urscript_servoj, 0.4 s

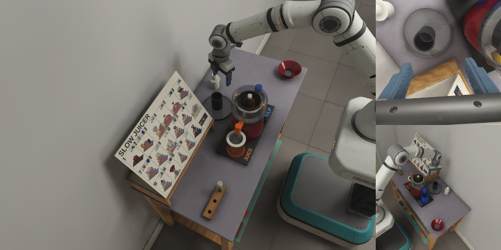R joints -3 40 82 -1 59 -61, 678 34 262, 0 -1 -100, -90 43 0, 74. Torso joints 542. Camera 349 774 1177, 33 -43 -84, -89 -45 -12
servoj([-0.0582, 0.6929, 1.4236, -0.0087, 1.0301, -1.0676])
rq_move(84)
set_torso([0.542])

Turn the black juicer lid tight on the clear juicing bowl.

servoj([-0.0393, 0.8167, 1.3447, -0.0058, 0.9797, -1.3963])
